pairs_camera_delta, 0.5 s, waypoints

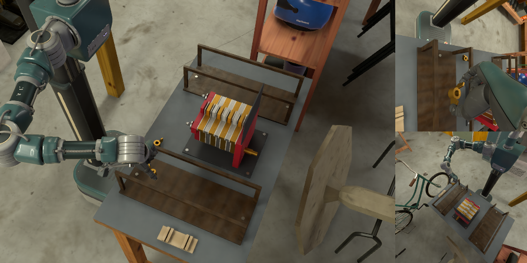R -148 121 1186, 39 63 67, -37 -55 74, 32, tips 15 14 124, 16 77 125, 6 45 63, -10 43 56, -22 42 51. Base. Camera 2048, 0 -57 -82

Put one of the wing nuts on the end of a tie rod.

position x=+52 y=-91 z=+70 rotation rx=-22.3 ry=+0.1 rz=-20.1 grip=-15 thumb thumb_x=+1 thumb_y=+24 thumb_z=-4 index index_x=+2 index_y=-24 index_z=-5 middle middle_x=+0 middle_y=-1 middle_z=+0 ring ring_x=+0 ring_y=+0 ring_z=+0 little little_x=+0 little_y=+0 little_z=+0 | base forward=+0 left=+0 turn_left=+0.0
